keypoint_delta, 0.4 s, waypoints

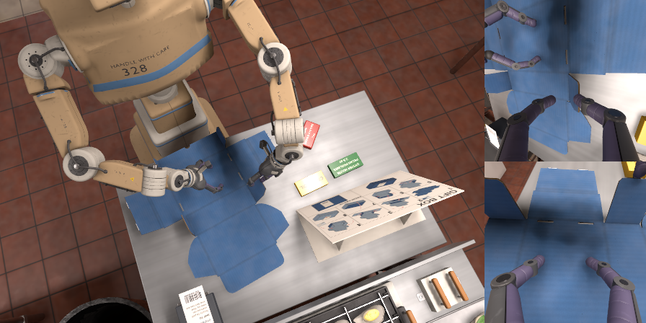R -82 1243 361, 52 81 28, 48 -1 -88, 65, tips 0 -41 146, 0 41 147. L 70 1175 323, -36 91 -20, 80 41 44, 27, tips 0 21 146, 0 -23 146. Base. Camera 2081, 1 95 32, 100 -1 0

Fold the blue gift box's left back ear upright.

R499511501490500514506502485t500496500i500512501 L533538518502501502495496499t500501500i500500500 B500500500
